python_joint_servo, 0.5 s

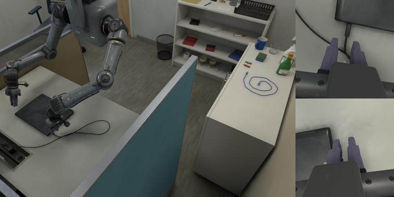R joints 21 17 1 79 -57 -64 56, 606 -301 808, 43 7 -90, 0 -100 -8, 15. L joints 56 20 -58 57 -69 -26 16, 618 118 810, 18 -26 -95, -98 1 -19, 26. Torso joints 428. Base. Camera 1024 1071 1953, -59 -37 -71, -53 85 -1
right.servo_j([0.366, 0.296, 0.019, 1.387, -0.990, -1.125, 0.975])
right.gripper.move(0.015)
left.servo_j([0.975, 0.350, -1.008, 1.000, -1.196, -0.456, 0.273])
left.gripper.move(0.026)
torso.move(0.428)
base.move(0.000, 0.000, 0.000)

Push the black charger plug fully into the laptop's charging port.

right.servo_j([0.374, 0.281, 0.081, 1.489, -1.105, -1.252, 1.038])
right.gripper.move(0.065)
left.servo_j([0.898, 0.556, -0.976, 1.373, -1.130, -0.516, 0.365])
left.gripper.move(0.068)
